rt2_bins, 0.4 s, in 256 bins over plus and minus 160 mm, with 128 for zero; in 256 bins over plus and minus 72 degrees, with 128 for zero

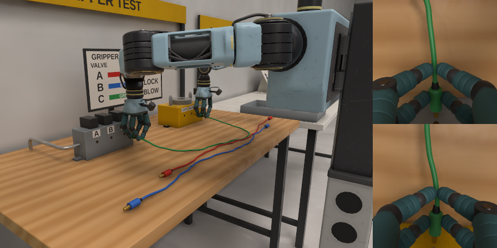R 551 -276 59, 0 0 -100, -7 100 0, 0, tips 19 -5 132, 19 10 132, -19 13 131, -19 -12 130. L 552 168 61, 0 0 -100, 5 100 0, 1, tips 19 8 132, 19 -9 132, -19 -12 131, -19 14 130. Base. Camera -142 835 342, 56 -79 -25, -81 -58 0

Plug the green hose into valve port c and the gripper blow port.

0 135 128 128 128 128 127 254 128 128 128 128 128 128 128 128 128 128 128 128 135 128 128 128 128 128 255 128 128 128 128 128 128 128 128 128 128 128 128 128 128 128
